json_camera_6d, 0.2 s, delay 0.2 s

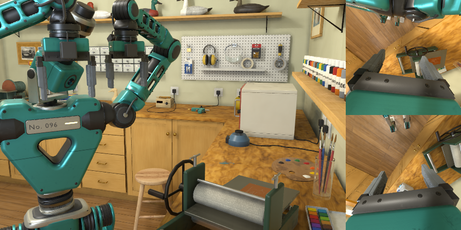R -239 -50 717, 0 98 20, 89 -10 45, 94. L -135 -96 938, 0 98 20, 89 -10 46, 94. Camera 1409, 0 -98 -20
{"right": {"position": [-0.239, -0.050, 0.717], "rotation": [-0.465, -0.176, 0.868, 0.885, -0.096, 0.455], "gripper": 0.094}, "left": {"position": [-0.135, -0.096, 0.938], "rotation": [-0.465, -0.176, 0.868, 0.885, -0.096, 0.455], "gripper": 0.094}}

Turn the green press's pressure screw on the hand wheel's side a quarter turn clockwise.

{"right": {"position": [-0.239, -0.050, 0.717], "rotation": [-0.465, -0.176, 0.868, 0.885, -0.096, 0.455], "gripper": 0.094}, "left": {"position": [-0.125, -0.089, 0.937], "rotation": [-0.526, -0.169, 0.834, 0.851, -0.109, 0.514], "gripper": 0.054}}
